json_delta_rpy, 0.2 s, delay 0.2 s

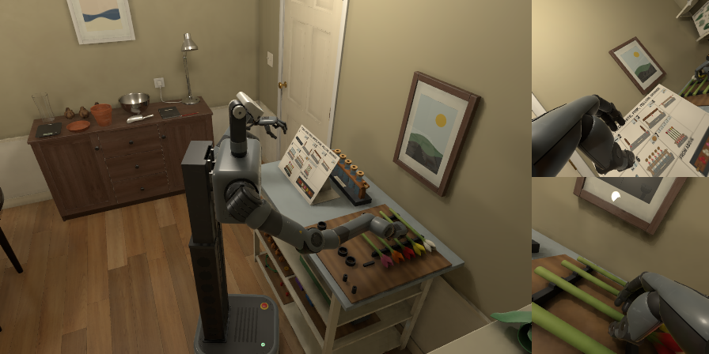R 746 47 47, 15 30 -94, 88 40 26, 27, tips 17 25 124, 25 69 125, 6 69 125, -13 40 67. L 215 580 293, 58 -1 -82, -82 1 -58, 45, tips 17 -16 123, 26 -77 124, 6 -77 124, -13 -41 67. Base. Camera 182 -1159 1186, -2 83 -56, 100 3 0

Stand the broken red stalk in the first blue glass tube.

{"right": {"position": {"x": 0.5, "y": 0.2, "z": 0.2}, "grip": 0.28}}
